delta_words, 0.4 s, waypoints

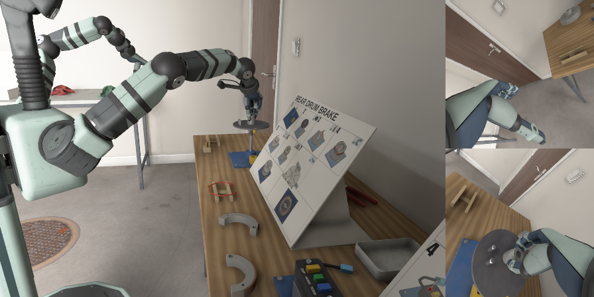R 102 257 1070, 1 100 0, 45 -1 89, 19, tips 12 24 104, 20 56 105, 6 56 105, -8 36 46. L -343 158 1338, 0 100 0, -73 0 -68, 81, tips 13 10 103, 18 -89 104, 3 -89 105, -11 -90 102. Base. Camera 421, 0 33 94, 100 0 0

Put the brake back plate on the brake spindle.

R right 1 down 14 near 5 tipaway 0 close 15t501515495i499493498m499492497r500500500 L down 1 away 1 tipaway 0
